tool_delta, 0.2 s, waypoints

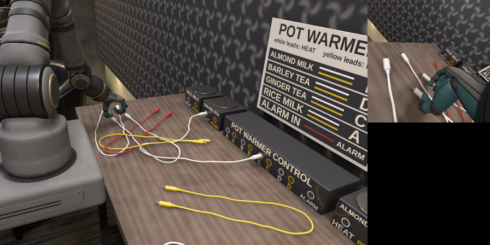R -221 459 948, 0 99 13, 80 -8 59, 11, tips 14 22 90, 15 57 92, 5 36 62. Base. Camera 1301, 2 45 90, 100 -5 0

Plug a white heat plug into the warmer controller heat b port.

R503495519497500499501t500500500m500500500 B500500500
